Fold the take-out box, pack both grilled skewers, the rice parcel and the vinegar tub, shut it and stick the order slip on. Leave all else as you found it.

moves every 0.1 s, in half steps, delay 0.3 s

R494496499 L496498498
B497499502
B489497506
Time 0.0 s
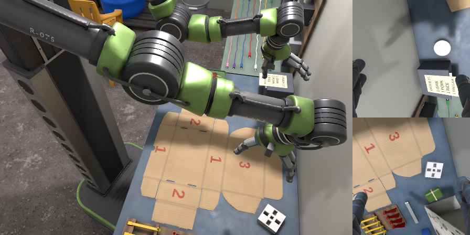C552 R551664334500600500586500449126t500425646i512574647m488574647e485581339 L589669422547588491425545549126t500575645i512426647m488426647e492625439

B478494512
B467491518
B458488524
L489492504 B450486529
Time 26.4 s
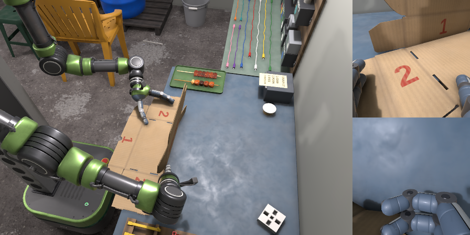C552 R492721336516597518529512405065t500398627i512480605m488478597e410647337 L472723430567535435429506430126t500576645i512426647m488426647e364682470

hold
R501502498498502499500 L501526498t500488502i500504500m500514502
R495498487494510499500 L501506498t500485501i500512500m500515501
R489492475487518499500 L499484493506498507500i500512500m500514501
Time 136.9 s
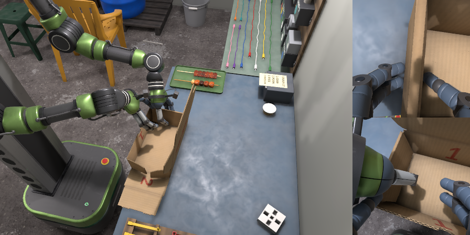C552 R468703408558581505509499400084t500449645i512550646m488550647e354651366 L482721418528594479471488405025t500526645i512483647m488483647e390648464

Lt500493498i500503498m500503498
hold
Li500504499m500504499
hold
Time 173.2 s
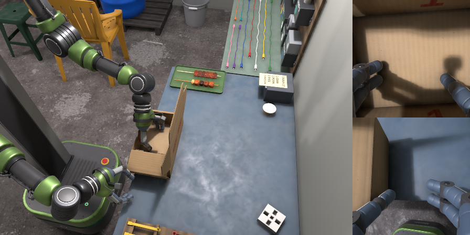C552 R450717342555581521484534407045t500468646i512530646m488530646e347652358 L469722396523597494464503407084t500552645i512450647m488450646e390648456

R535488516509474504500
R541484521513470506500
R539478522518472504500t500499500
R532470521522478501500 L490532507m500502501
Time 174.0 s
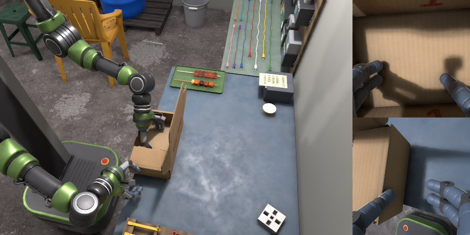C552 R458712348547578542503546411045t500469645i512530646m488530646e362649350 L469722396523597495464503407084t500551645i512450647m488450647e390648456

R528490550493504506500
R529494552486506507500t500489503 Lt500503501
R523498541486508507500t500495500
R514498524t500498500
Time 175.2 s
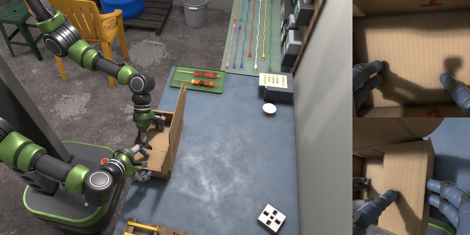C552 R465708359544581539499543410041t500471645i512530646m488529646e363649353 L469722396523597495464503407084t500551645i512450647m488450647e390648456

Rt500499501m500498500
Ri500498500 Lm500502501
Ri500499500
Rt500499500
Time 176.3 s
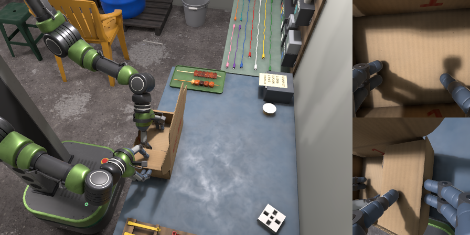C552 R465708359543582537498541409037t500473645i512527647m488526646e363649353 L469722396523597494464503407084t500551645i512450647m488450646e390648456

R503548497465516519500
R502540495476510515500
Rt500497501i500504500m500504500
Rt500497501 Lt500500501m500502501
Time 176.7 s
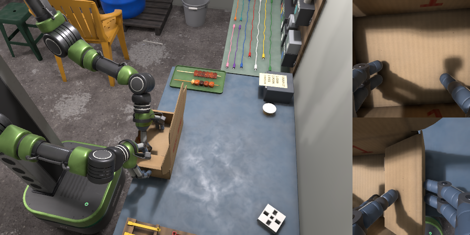C552 R465712360537592512486518403038t500472645i512526647m488526646e360650357 L469722396523597495464503407084t500551645i512450647m488450647e390648456

R501506498t500497500
Rt500498500
hold
hold
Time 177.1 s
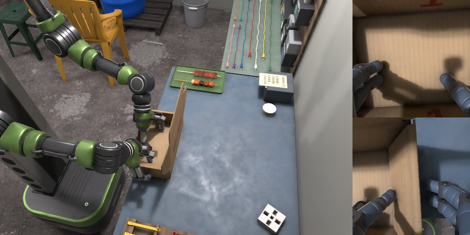C552 R465717359531595501481507402043t500469646i512528647m488528647e361650358 L469722396523597495464503407084t500551645i512450647m488450647e390648456

Rt500501500
R502502501497502503500t500499500i500495500m500494499
R505502504491504511500t500501500 Lm500502500
R505506504488504512500t500501500i500495500m500494500
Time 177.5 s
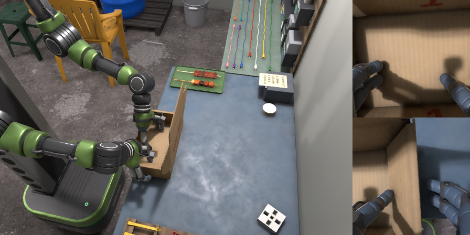C552 R465717359531595501481507402046t500467645i512530647m488530647e361650358 L469722396523597495464503407084t500551645i512450647m488450647e390648456

R504510502491502511500t500501500i500495500m500495500
R501514498t500500501i500495500m500496500
R500516496t500499500i500495500m500495500
R501516494t500501500i500495500m500495500 Lm500502501
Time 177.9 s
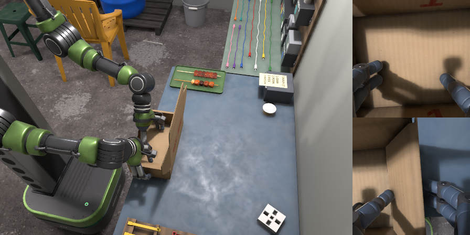C552 R465718360527596496479502402041t500467645i512525647m488524647e363649358 L469722396523597494464503407084t500551645i512450647m488450646e390648456

R499514493t500501500i500495500m500495500
R501512494t500501500i500495500m500495500
R500510496i500495500m500495500
R500508496i500495500m500495500
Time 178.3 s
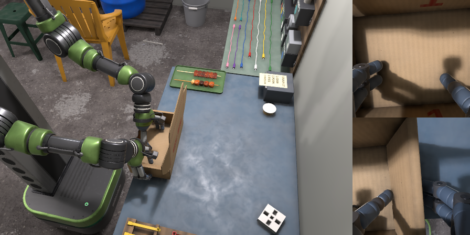C552 R465720359525597495479500402036t500466646i512519647m488518647e364649358 L469722396523597494464503407084t500551645i512450647m488450646e390648456

R499508497i500499500m500499500 Lm500502502
Rt500514497i500492497m500492497 Lt500499501
Rt500527491i500483492m500483492
R502508501498502499500t500534486i500476488m500476488
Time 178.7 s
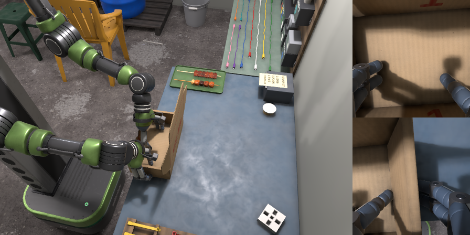C552 R465721358525597495479500402032t500466646i512515647m488515647e364649358 L469722396523597494464503407084t500551645i512450647m488450646e390648456

R502516501496502500500t500527488m500477488 Lt500500501m500503501
R502518501493502501500t500528488i500475488m500475488
R500518500t500527489
Rt500526490m500475488
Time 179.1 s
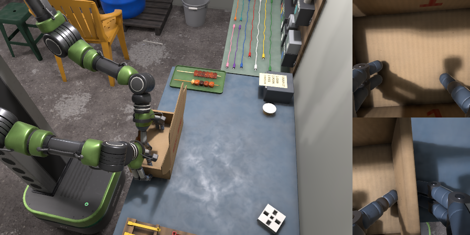C552 R465722358525597494479500402021t500474643i512512645m488512645e364649358 L469722396523597495464503407084t500551645i512450647m488450647e390648456

Rt500522492
R501514507
Rt500515493i500483492m500482492
hold
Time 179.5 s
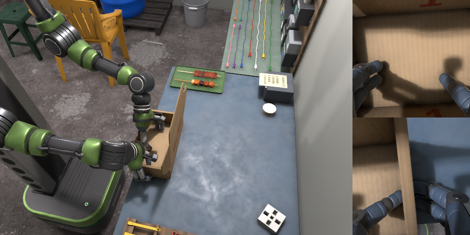C552 R465723357525596491478496403003t500486640i512506643m488506643e364649358 L469722396523597494464503407083t500550646i512450647m488449647e390648456

Lt500502501m500505500
R502510510 L492530507
R501502507 L492514507
R502496505 L492494507
L490476507m500505501
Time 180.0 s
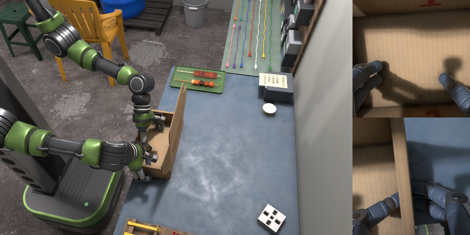C552 R465723357525596490478496403003t500486640i512506643m488506643e365649358 L469722396523597494464503407083t500550646i512450647m488449647e390648456

R499496506 L494462504t500502500m500501500
R489496506t500521490i500482492m500481492 L496462500t500500499m500498500
R477496507500502500500 Lm500497499
R471496507 Lm500497500
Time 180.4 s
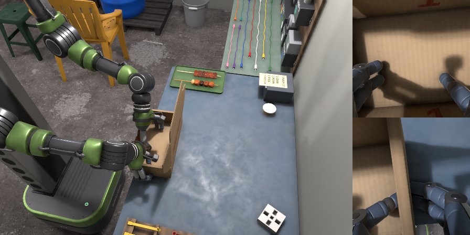C552 R465722357524597491478496402004t500484641i512505642m488505643e364649359 L468721397522598496463504407082t500552646i512450647m488453647e389648457

R473498506501504498500t500523488i500482491 Lm500498500
R480500504
L499500502
R495500502500500500500
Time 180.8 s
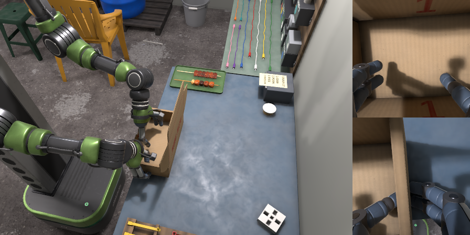C552 R463722358524597491478496403003t500483642i512504643m488503644e361650359 L468716397523597497463506407083t500551646i512450647m488451647e387649457

hold
hold
hold
hold
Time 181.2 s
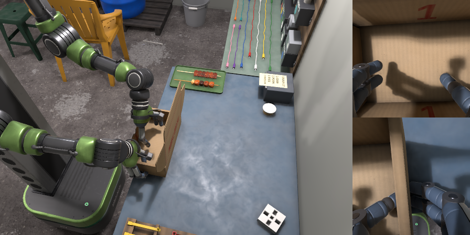C552 R460722359524597491476496403003t500483642i512504644m488503644e359650360 L468716397523597497463506407084t500551645i512450647m488450647e387649457

hold
R497498501
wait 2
R497498501
hold
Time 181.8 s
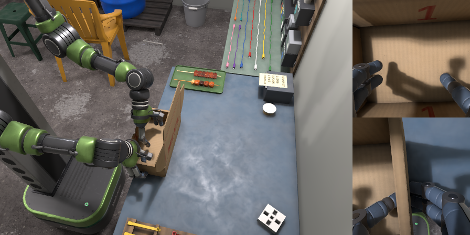C552 R460722359524597491476496403003t500483642i512504644m488503644e358650360 L468716397523597497463506407084t500551645i512450647m488450647e387649457

hold
B502500500
B508500500
B517499500
B526499500
B534498500
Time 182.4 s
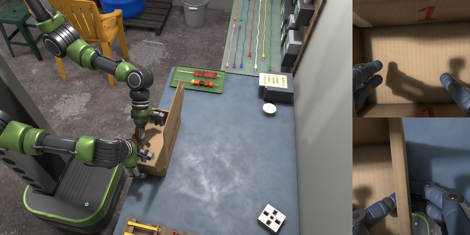C552 R460722359524597490476496403003t500483642i512504644m488503644e359650360 L468716397523597497463506407084t500551645i512450647m488450647e388649457

B542498499
B548498499
B552498499
B554497500
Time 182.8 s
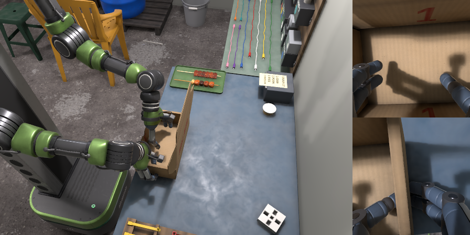C552 R472722355524597490476496403003t500483642i512503644m488503644e369650357 L480716394523597497463506407084t500551645i512450647m488450647e398648454

B556497500
B556497499
B556497499
B553498499
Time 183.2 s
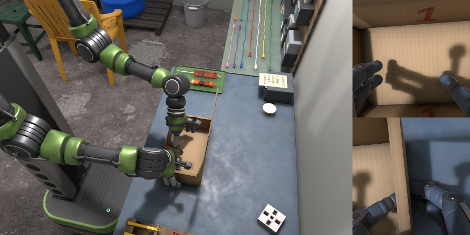C552 R494722349524597490476496403003t500483642i512503644m488503644e390650351 L502716387523597497463506407084t500551645i512450647m488450647e419648448

B549498500
B543498499
B537498500
B529499500
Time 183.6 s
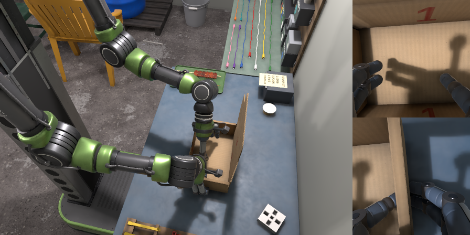C552 R517722342524597491476496403003t500483642i512504644m488503644e412650344 L525717380522597497462506408084t500551645i512450647m488450647e442649442

B521499500
B512499499
hold
Rt500524488i500483492
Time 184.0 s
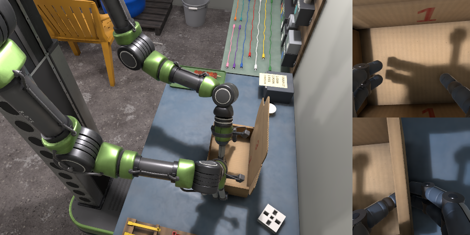C552 R532722338524597490476496403003t500483642i512503644m488503644e430650339 L540717376522597497462506408084t500551645i512450647m488450647e459649437

hold
hold
hold
Rt500521490i500485493m500485493
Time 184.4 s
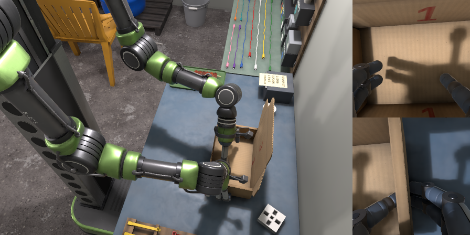C552 R532722337524597490476496403003t500483642i512504644m488503644e430650339 L541716375523597497462506408084t500551645i512450647m488450647e460649436

Rt500509496i500494497m500493497
Rt500499500i500501500m500501500
Rt500498500i500502500m500502500
Rt500498500i500503500m500503500
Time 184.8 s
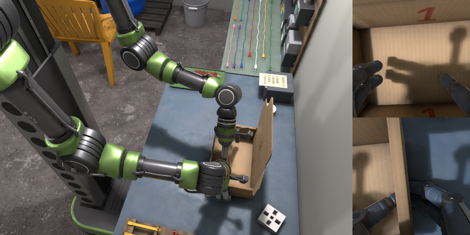C552 R533722337524597490476496403004t500483642i512503644m488504644e431650339 L541717375522597497462506408084t500551645i512450647m488450647e461648436

Rt500497500i500504500m500504500
Rt500491501i500515501m500515501
Rt500489503i500516502m500516502
Rt500493503i500514502 L497498501
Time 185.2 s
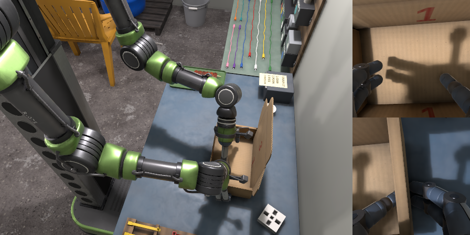C552 R532722337524597490476497403009t500480642i512506644m488506644e431650339 L541716375523597497462506408084t500551645i512450647m488450647e461649436

Rm500508501
Rt500498502
Rt500497501
Rt500497501i500501500
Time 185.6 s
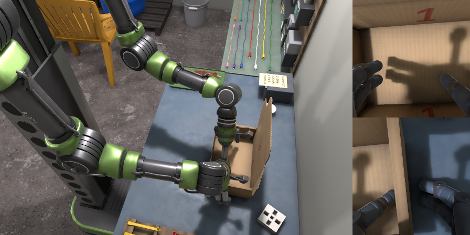C552 R533722337524597491476497403032t500472645i512521646m488521646e431650339 L541716375523597497462506408084t500551645i512450647m488450647e461648436

hold
Rt500496501
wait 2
R500486509501500498500t500495501
R502466514502500495500
R500434515501500487500t500499500
R496410514499500482500t500505499
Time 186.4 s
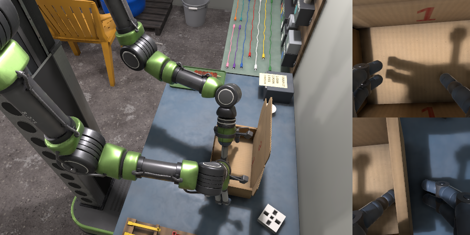C552 R533721337524597491476497403036t500471646i512524646m488524646e431650339 L541716375523597497462506408084t500551645i512450647m488450647e461649436

R500406520499498482500t500507499
R508418526498498484500
R516454529
R519490526
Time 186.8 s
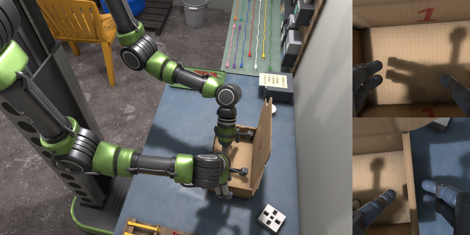C552 R533711339531595491476499403037t500470646i512524646m488524646e427651339 L541716375523597497462506408084t500551645i512450647m488450647e461649436

R514516517
R507526510
R498532504
R497538503m500500502
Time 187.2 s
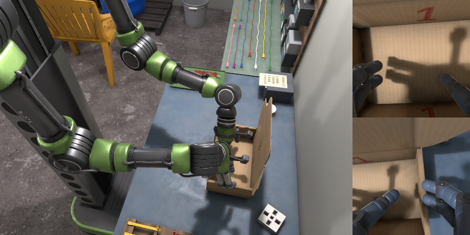C552 R536704344536593491476500403033t500474645i512524646m488524646e425651340 L541716375523597497462506408084t500551645i512450647m488450647e461649436

R497538503
Rm500501504
Rm500501505
Rm500502506
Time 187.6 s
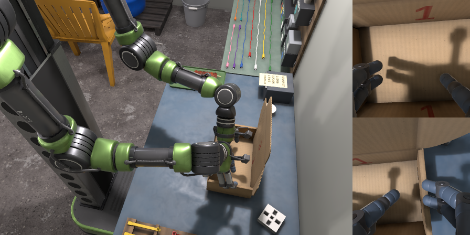C552 R536705344537592490476499403032t500474645i512524646m488523643e426651340 L540716375523597497462506408084t500551645i512450647m488450647e461648436

Rm500502507
hold
R494518504t500490500i500510500m500514507 L502484501t500506500i500493500m500493500
R492490503t500484500i500517500m500525506 L500454500
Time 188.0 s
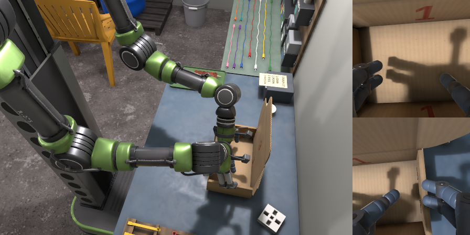C552 R537705344537592489476498403032t500474645i512524646m488523643e426651340 L540716375523597497462506408084t500551645i512450647m488450647e461648436

R481456498505500498500t500485500i500516500m500529505 L498422505502502496500
R463422490504498491500m500529502 L492398514504508491500
R437398479502498481500m500510499 L481402542512524473500t500501500
R414396468501496472500m500495497 L473426580523548444500
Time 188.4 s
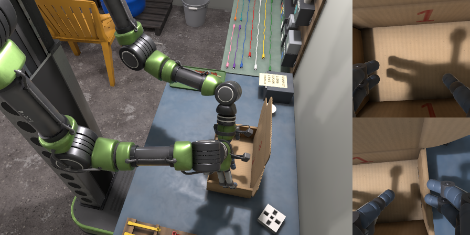C552 R536704345536593490477498403052t500464646i512534647m488532648e426651340 L541712376523597497462506408094t500556646i512445647m488445647e460649436

R399404461499496467500m500490498 L469454613535570426500
R394408457498496466500m500492498 L470472631544586421500
R402416460499496469500 L475476635551592426500
R415428464497498472500 L476478638558596434500
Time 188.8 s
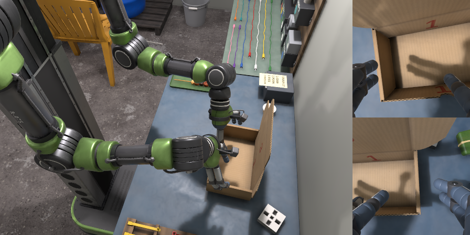C552 R526688341546588491478502402069t500458645i512541647m488547648e415652341 L539697384541591499450522416096t500557646i512444647m488444647e453651441

R440448473498498479500 L477478639565600443500
R465470484 L477478639569602454500
L477480639572604466500
L478484637576606477500
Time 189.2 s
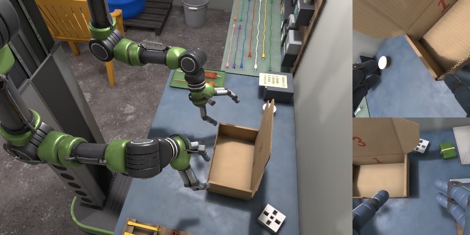C552 R511674334561579492481505402066t500458645i512541647m488542646e395650347 L535692406574567490435566462097t500557646i512444647m488444647e430652453

L477502634579606489500
L475524629580604503500
L472546626579602515500
L472558621578602526500
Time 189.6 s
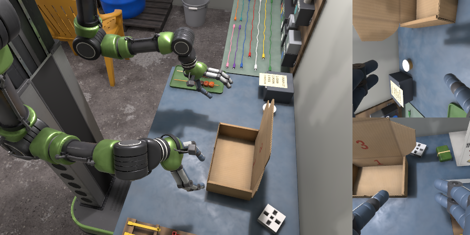C552 R508671333564577492481505402066t500458645i512541647m488542646e391649350 L532688429573560469449580532097t500558646i512444647m488444647e415649453

L474564618577600539500
L475564616575596549500
L478560604566584554500
L481550586554568550500
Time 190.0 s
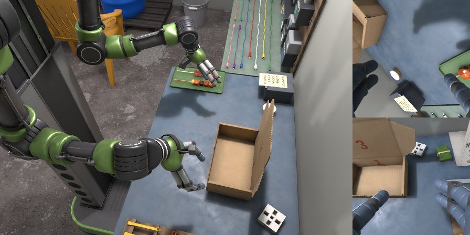C552 R508672333564577492481505402066t500458645i512541647m488542646e391649350 L526696449545581463481549585097t500558646i512444647m488444647e418650447

L486534560537548539500
L492518532521526522500
hold
hold
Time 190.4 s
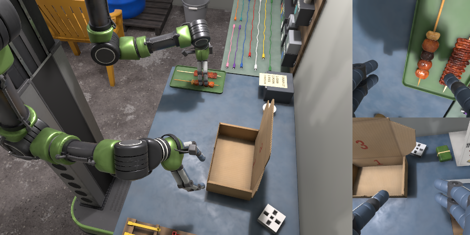C552 R508672333564577492481505402066t500458645i512541647m488542646e391649350 L522706467505599484516515597097t500558646i512444647m488444647e429652448

hold
hold
hold
R496500498
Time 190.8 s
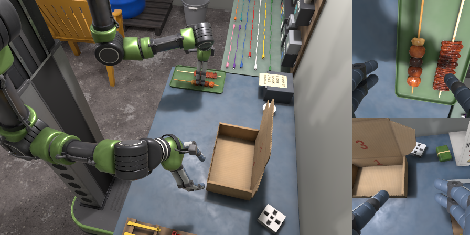C552 R508672333564577492481505402066t500458645i512541647m488542646e391649350 L521708469497599490523511597097t500558646i512444647m488444647e433652448

L498500499
hold
L498500499
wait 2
L501522503t500492500i500508500m500508500
L502544505t500488500i500512500m500511500
L502556505t500488500i500512500m500511500
L500556504t500488500i500512500m500511500
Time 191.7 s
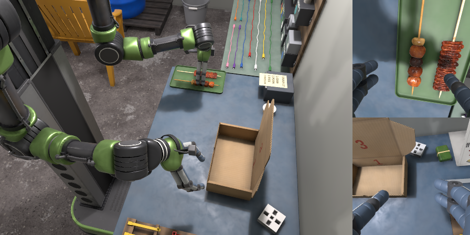C552 R508672333564577492481505402066t500458645i512541647m488542646e390649350 L521708469498599490523511597097t500558646i512444647m488444647e433652448

L499550502t500488500i500512500m500512500
L499542502t500488500i500512500m500512500
L498528499t500494500i500510500m500511500
Lt500493499i500507499m500507499
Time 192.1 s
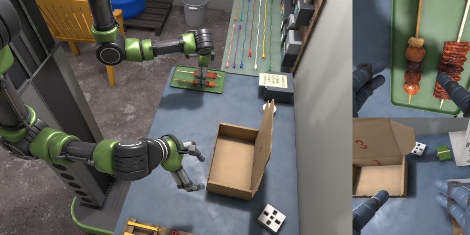C552 R508672333564577492481505402066t500458645i512541647m488542646e390649350 L522716470497599490523511597072t500545646i512456647m488455647e434652448

Lt500480495i500516497m500515497
Lt500471490i500522494m500521494
Lt500479494i500517496m500517496
Lt500512504i500493502m500493502
